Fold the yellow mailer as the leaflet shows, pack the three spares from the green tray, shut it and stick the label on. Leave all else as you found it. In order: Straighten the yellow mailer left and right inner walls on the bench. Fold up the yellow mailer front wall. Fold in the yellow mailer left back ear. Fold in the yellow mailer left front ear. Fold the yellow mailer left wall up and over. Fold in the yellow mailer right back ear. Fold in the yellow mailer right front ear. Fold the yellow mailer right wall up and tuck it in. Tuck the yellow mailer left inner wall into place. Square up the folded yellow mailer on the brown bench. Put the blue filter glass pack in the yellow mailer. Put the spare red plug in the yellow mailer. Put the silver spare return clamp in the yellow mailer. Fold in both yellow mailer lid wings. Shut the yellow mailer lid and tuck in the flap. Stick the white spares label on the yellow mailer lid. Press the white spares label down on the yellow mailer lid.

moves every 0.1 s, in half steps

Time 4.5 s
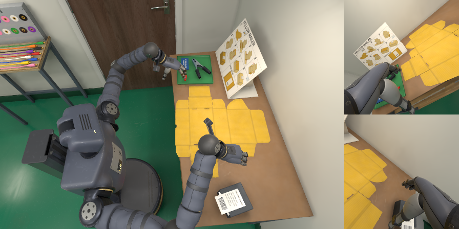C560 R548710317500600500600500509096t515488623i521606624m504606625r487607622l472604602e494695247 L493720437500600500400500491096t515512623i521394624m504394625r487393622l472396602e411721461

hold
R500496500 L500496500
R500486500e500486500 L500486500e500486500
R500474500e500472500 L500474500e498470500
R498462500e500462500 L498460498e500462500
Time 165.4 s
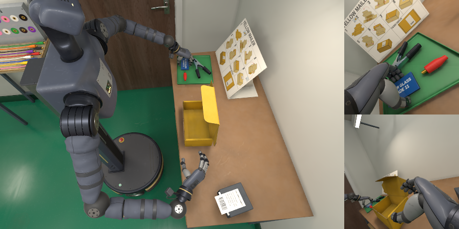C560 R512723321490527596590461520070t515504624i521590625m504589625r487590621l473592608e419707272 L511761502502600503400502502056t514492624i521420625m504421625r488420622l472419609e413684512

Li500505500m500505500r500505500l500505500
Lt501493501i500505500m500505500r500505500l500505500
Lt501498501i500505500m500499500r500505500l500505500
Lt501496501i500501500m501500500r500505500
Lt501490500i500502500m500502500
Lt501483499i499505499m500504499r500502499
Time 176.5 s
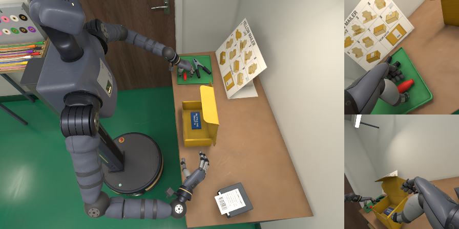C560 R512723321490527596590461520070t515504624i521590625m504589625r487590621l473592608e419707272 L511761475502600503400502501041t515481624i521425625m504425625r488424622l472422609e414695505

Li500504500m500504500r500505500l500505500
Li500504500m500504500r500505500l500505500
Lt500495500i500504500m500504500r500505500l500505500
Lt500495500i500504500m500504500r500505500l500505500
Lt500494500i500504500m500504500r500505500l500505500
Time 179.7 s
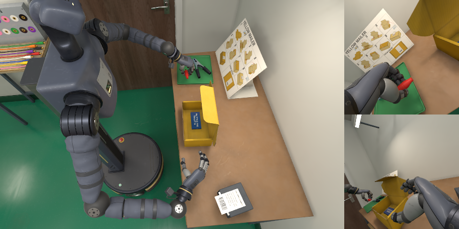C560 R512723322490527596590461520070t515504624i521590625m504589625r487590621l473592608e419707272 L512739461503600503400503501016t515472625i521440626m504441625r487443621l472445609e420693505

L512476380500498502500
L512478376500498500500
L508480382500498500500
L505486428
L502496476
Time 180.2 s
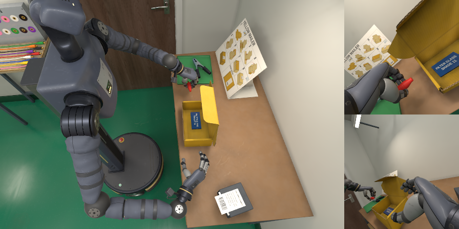C560 R512723321490527596590461520070t515504624i521590625m504589625r487590621l473592608e419707272 L515733431502600503400503499016t515472625i521440626m504441625r487443621l472445609e436706487

hold
hold
hold
hold
L501500446e527512466
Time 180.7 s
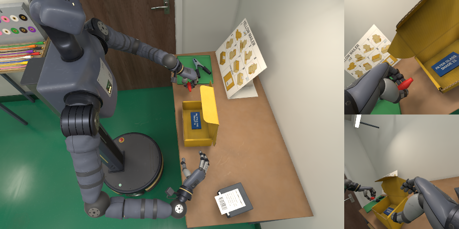C560 R512723322490527596590461520070t515504624i521590625m504589625r487590621l473592608e419707272 L515733431502600503400502499016t515472625i521440626m504441625r487443621l472445609e436706487

L502500394e551526425
L504500372e556530403
L504500372e550524399
L502500372e546516397
L502498376t499482495i500511496m501505498r501503499e542508395
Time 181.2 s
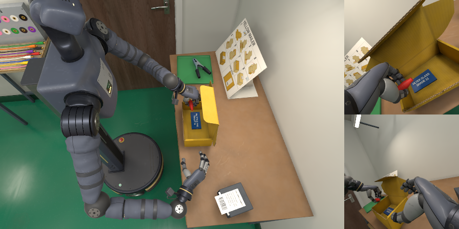C560 R512723321490527596590461520070t515504624i521590625m504589625r487590621l473592608e419707272 L516734400502600503400502499016t515472625i521440626m504441625r487443621l472445609e449712463

L502498376e536502395
L504502378e530496396
L514510396e525492410
L525520418e529482436
L527538448e534474471
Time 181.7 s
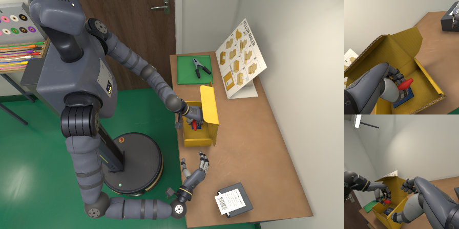C560 R512723321490527596590461520070t515504624i521590625m504589625r487590621l473592608e419707272 L520737369502600503400502499016t515472625i521441625m504441625r488443621l472445609e458710438

L524554474e528476496
L516568492e508492504
L508576500e492508500
L502574502e490510502
L500564502e500500504
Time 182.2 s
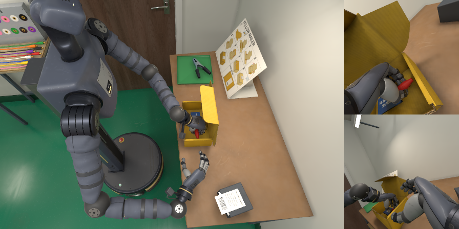C560 R512723322490527596590461520070t515504624i521590625m504589625r487590621l473592608e419707272 L523756367502600503400502499016t514472625i521441625m504441625r488443621l472445609e460709437

L500546502500500498500e504496504
L500532502
L500516500
L498504500t502480494i499510497r500502499
hold
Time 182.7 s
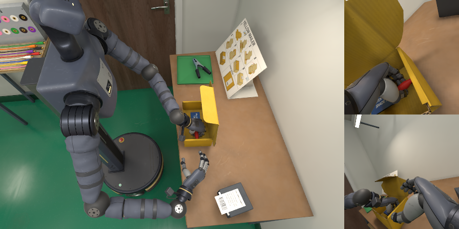C560 R512723322490527596590461520070t515504624i521590625m504589625r487590621l473592608e419707272 L523761367503600503400503499016t514472625i521441626m504441625r488442622l472445609e460708437

hold
hold
hold
Lt501486496i500508497m500504498r500502499
Lt500495499i500503499m500501499r500501500
Lt500501500i500499500m500499500r500499500l500499500
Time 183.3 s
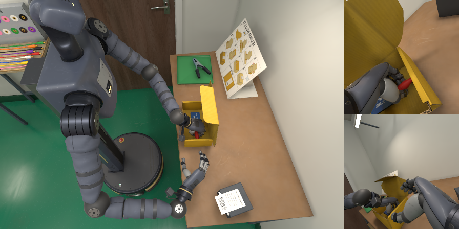C560 R512723322490527596590461520070t515504624i521590625m504589625r487590621l473592608e419707272 L523761367503600503400503499017t515472625i521439626m504441625r487442621l472445609e460708438

Lt500502500i500498500m500498500r500498500l500497500
Lt500503500i500497500m500497500r500496500l500496500
Lt500505500i500496500m500496500r500495500l500495500
Lt500505500i500494500m500494500r500492500l500488500
hold
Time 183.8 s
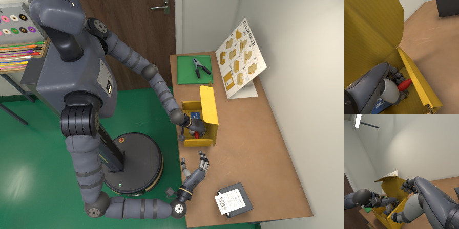C560 R512723322490527596590461520070t515504624i521590625m504589625r487590621l473592608e419707272 L523761367503600503400503499023t515474624i521435626m504436625r487437622l472440609e460708438

Li500498499
hold
hold
hold
hold
hold
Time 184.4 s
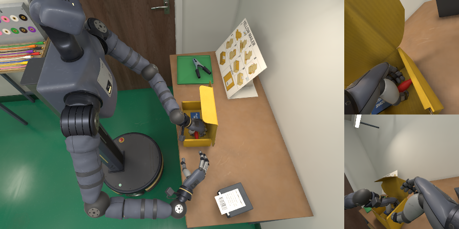C560 R512723322490527596590461520070t515504624i521590625m504589625r487590621l473592608e419707272 L523761367503600503400503499029t514477624i521432625m504432625r487432622l472430609e460708438

L500474500t501513500i500490500m500490500r500490500l500489500
L498440502500500502500t501524499i500482500m500482500r501486501l500481500
L494408504496500502500t500518500i500481500m500481500r500482500
L486396512494500504500t500507500r500487500l501492499e520480526
L471408540496500504500l501497499e513486548
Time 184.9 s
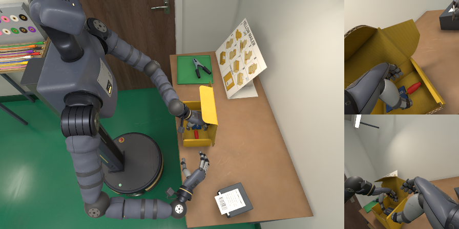C560 R512723321490527596590461520070t515504624i521590625m504589625r487590621l473592608e419707272 L521741368501600500400501499069t515496624i521412625m504412625r487412622l472412609e463706441

L457434569t500498500i500499500e495498570
L464462595e479504588
L478480612e472498600
L488494620e466494609
L494498622e460488607
